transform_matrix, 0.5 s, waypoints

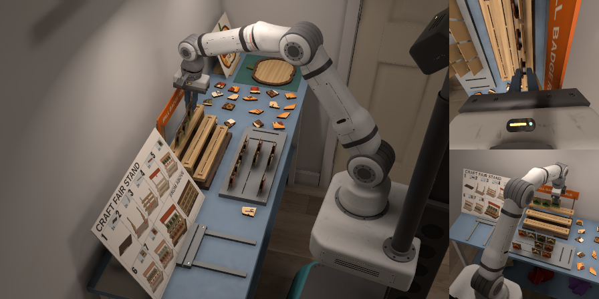R 679 -76 989, 8 0 -100, 99 13 8, 12. Camera 1 1181 2010, 31 -69 -65, -92 -40 -1
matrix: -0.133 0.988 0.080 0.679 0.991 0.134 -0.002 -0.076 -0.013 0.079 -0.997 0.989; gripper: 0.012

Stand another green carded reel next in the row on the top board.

matrix: -0.132 0.988 0.083 0.679 0.991 0.133 -0.002 -0.077 -0.013 0.082 -0.997 0.984; gripper: 0.000
